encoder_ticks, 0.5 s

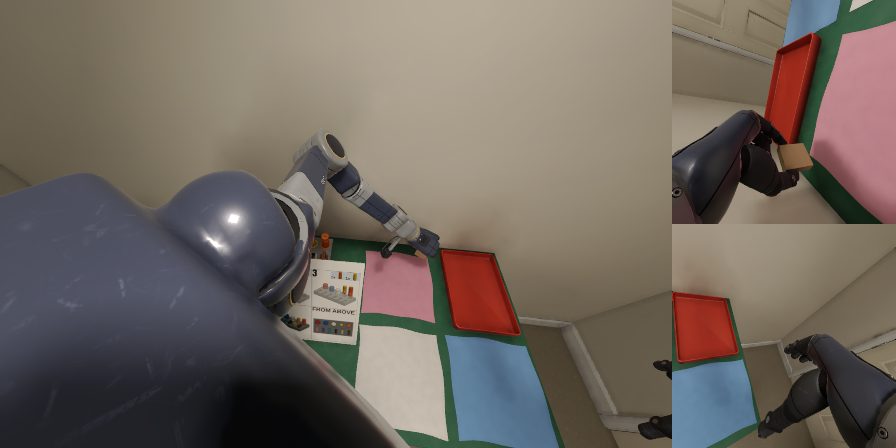R joints 59 57 -62 119 44 -98 34, 461 -239 376, 0 0 -100, 100 0 0, 96, tips 15 -12 123, 21 106 124, 4 106 125, -13 107 122, -28 104 102. L joints 38 76 -135 64 21 9 24, 589 199 98, 47 13 -87, -26 96 0, 21, tips 15 -22 125, 15 -72 126, 6 -45 62, -10 -43 56, -22 -42 51. Torso joints 727. Base. Head 52 52. Camera 80 59 801, 38 48 -79, 79 -62 0
2724,2699,1342,3405,2551,930,2437,96,15,-12,123,21,106,124,4,106,125,-13,107,122,-28,104,102,2480,2910,506,2776,2282,2154,2326,21,15,-22,125,15,-72,126,6,-45,62,-10,-43,56,-22,-42,51,727,0,0,2048,2639,2640

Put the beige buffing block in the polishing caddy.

2723,2699,1342,3405,2551,929,2437,96,15,-12,123,21,106,124,4,106,125,-13,107,122,-28,104,102,2488,2910,500,2777,2269,2179,2314,6,16,-36,121,17,-58,122,6,-45,62,-10,-43,55,-21,-41,51,727,0,0,2048,2638,2640
